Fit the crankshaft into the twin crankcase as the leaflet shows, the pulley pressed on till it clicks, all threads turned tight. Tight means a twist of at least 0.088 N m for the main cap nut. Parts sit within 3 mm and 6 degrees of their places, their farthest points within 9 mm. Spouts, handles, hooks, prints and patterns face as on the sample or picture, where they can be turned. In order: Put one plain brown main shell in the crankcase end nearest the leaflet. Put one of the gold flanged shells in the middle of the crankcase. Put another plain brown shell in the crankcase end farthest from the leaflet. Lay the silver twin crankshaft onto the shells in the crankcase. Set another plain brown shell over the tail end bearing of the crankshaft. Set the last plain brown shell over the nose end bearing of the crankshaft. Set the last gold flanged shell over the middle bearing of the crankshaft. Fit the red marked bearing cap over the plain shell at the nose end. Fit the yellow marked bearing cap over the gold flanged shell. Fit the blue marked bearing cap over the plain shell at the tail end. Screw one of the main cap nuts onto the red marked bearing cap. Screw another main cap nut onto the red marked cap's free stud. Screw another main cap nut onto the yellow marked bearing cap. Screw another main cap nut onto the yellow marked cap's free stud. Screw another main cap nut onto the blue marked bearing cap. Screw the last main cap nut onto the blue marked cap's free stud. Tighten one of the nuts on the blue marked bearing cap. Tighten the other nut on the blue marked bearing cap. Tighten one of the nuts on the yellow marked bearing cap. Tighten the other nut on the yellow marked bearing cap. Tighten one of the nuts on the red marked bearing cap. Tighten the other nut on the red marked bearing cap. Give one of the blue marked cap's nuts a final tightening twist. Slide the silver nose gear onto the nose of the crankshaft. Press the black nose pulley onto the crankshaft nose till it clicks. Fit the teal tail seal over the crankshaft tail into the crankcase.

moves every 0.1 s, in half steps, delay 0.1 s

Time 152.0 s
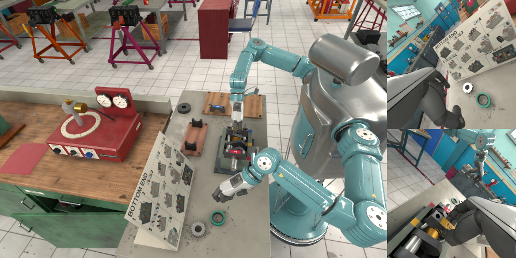C545 R537687437500600500479500402015t516531624i524561625m506561625e569635526 L518684347500600500597500526032t516485608i516421609m506456574e598651308

R500510498
R500508500
R502508500
R502508500
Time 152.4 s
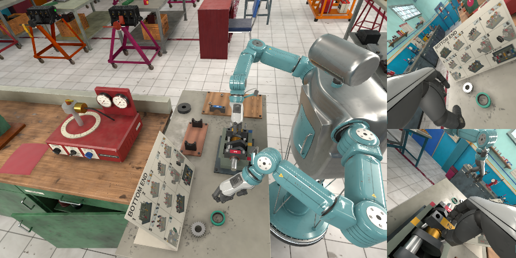C545 R537690437500600500479500402015t515531624i524561625m506561625e568636526 L518684347500600500597500526032t516485608i516421609m506456574e598651308

hold
R500500500
hold
hold
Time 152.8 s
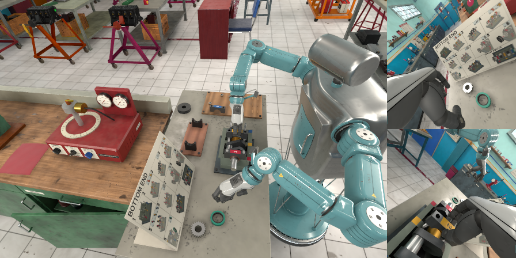C545 R537691437500600500479500402015t515531624i524561625m506561625e568636526 L518684347500600500597500526032t516485608i516421609m506456574e598651308

R500512500
R500526500
R500530500
R500528500t501512497i499494498m500494498
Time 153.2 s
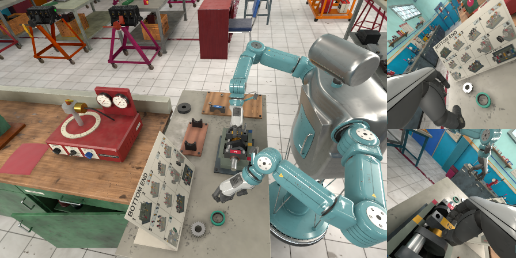C545 R537695437500600500479500402015t515531624i524561625m506561625e568638526 L518684347500600500597500526032t516485608i516421609m506456574e598651308

R502518500t500504499i500498499m500498499
Rt500499500i500501500m500501500
Rt500499500i500502500
Rt500499500i500503500m500502500
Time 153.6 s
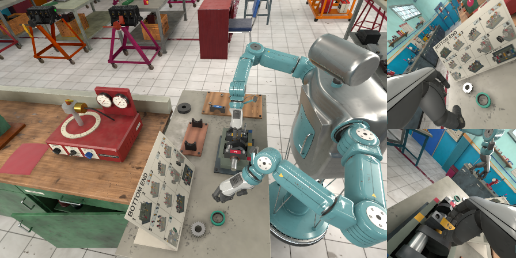C545 R537698437500600500479500402018t515529625i524562625m506562626e567640526 L518684347500600500597500526032t516485608i516421609m506456574e598651308

Rt500498500i500503500m500503500
Rt500498500i500503501
Ri500503501
hold
R500492502i500503500
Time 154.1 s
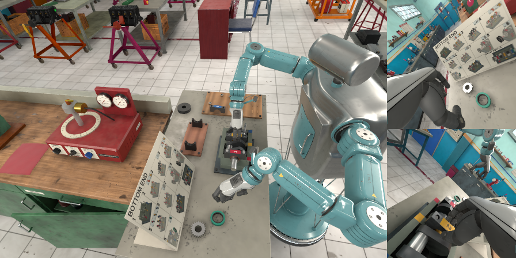C545 R537698437500600500479500402023t515527625i524564626m506565626e567640526 L518684347500600500597500526032t516485608i516421609m506456574e598651308

R500484502
R500482500t500501500m500501500
R500484500t500505500i500496500m500496500
R500490502t500507500i500494500m500494500
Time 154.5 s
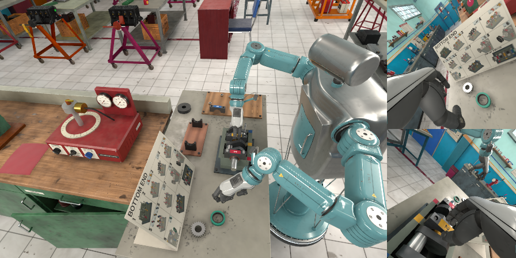C545 R537695437500600500479500402025t515527625i524567626m506565626e568639527 L518684347500600500597500526032t516485608i516421609m506456574e598651308

R500494502i500494500
R500498500t500506500i500494500m500494500
Rt500506500i500494500m500494500
Rt500506500i500494500m500494500
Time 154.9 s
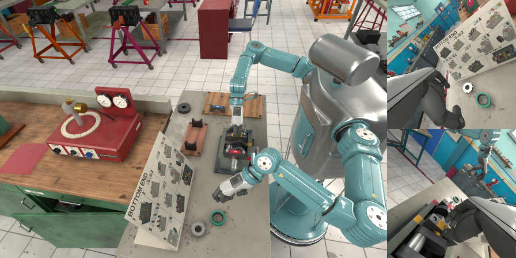C545 R537694437500600500479500402012t515533625i524561626m506559626e568638527 L518684347500600500597500526032t516485608i516421609m506456574e598651308

R500502500t500506499i500493499m500494499
R500512500t500506499i500494499m500495499
R500522500t500504499i499497499m500497499e498506498
R500526500t500508497i499497498m500496498e498506498
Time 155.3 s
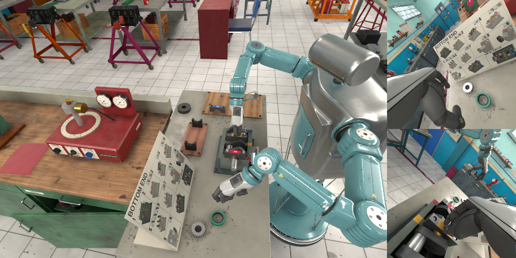C545 R537695437500600500479500402000t515540624i524553625m506552625e568639527 L518684347500600500597500526032t516485608i516421609m506456574e598651308

R500530500t501513495i498494498m499494497e498510500
R500532500t501515494i498493497m499493496e496514496
R500528500i499494498e498510500
R500528502i499494498
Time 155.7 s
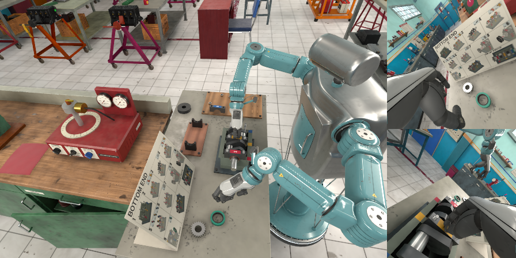C545 R537699437499600500479499402000t515543623i523551625m506550624e567640526 L518684347500600500597500526032t516485608i516421609m506456574e598650308

R500528502
hold
hold
R500508502
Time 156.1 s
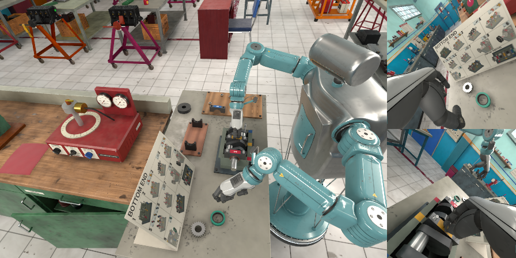C545 R537699437499600499479499402000t515543623i524550625m506549624e567640526 L518684347500600500597500526032t516485608i516421609m506456574e598651308

R500488504t501513495i498496498m500495498
R495466518500500500500t501505497i499501499m500501499
R493450539498502502500t500492501i501510501m501511501
R487456571t500482501i501513501m500514500
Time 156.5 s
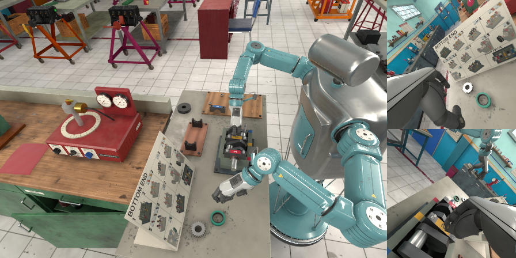C545 R536694439500600500479500402000t515544623i523552625m506551624e568639528 L518684347500600500597500526032t516485608i516421609m506456574e598651308

R481470598i501512500m500515501e539500567
R478488614500502498500t500487501i500510500m500510501e545512573
R478504616m500506501e545520567
R480520616e545528561
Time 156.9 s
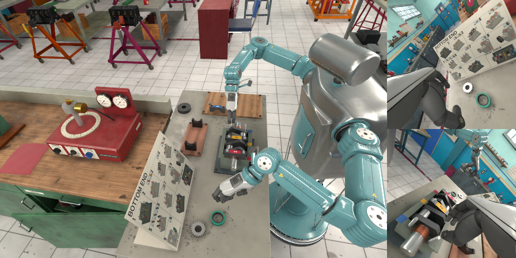C545 R532689460499600499478499403025t515527624i524566625m506567625e576639541 L518684347500600500597500526032t516485608i516421609m506456574e598650308

R478532614502502500500e542528551
R478540610
R480546608502502500500
R482552606
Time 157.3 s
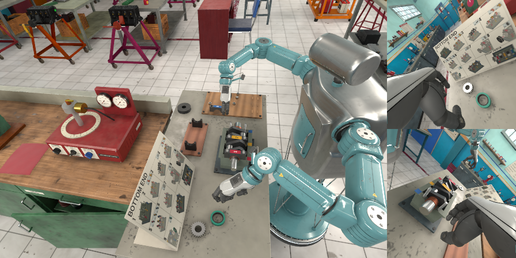C545 R528696484499600499477499403028t515525624i524568625m506568625e585646553 L518684347500600500597500526032t516485608i516421609m506456574e598650308

R479554604502502500500
R481556604e521524519
R481556604500502500500e515522513
R481556600500502498500e506524506
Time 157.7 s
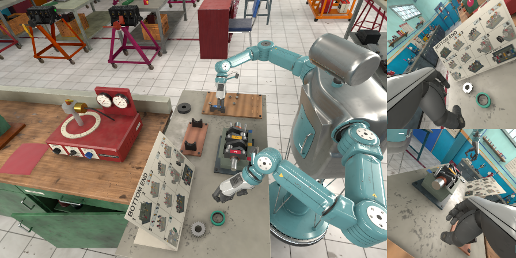C545 R524708507499600500476500403028t515525625i524568625m506568625e591652558 L518684347500600500597500526032t516485608i516421609m506456574e598650308

R483552593502502500500
R487540571502502500500
R491526549
R494512525
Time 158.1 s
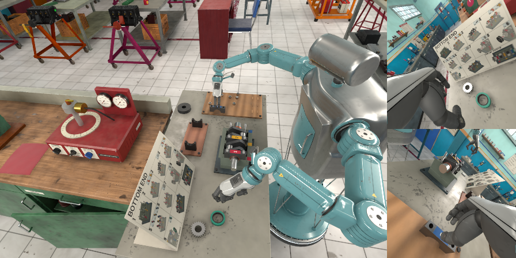C545 R521718525500600499474500403028t515525625i524568625m506568625e593658559 L518684347500600500597500526032t516485608i516421609m506456574e598651308

hold
hold
hold
hold
